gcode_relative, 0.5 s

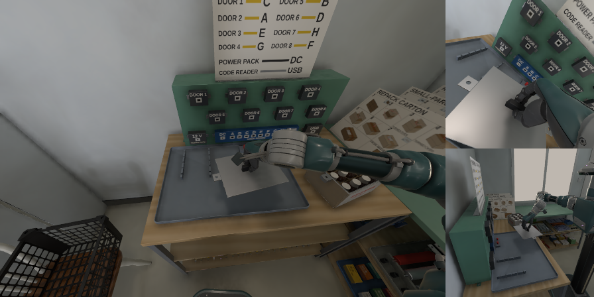R 478 -83 171, 6 2 -100, 96 27 6, 7, tips 15 35 124, 24 56 126, 7 57 125, -10 42 56, -22 42 51. Base. Camera 137 -1 579, 72 3 -69, 4 -100 0

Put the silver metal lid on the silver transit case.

G91 G1 X19.6 Y-115.8 Z-2.3 A0.0 B0.2 C2.0 S0.0
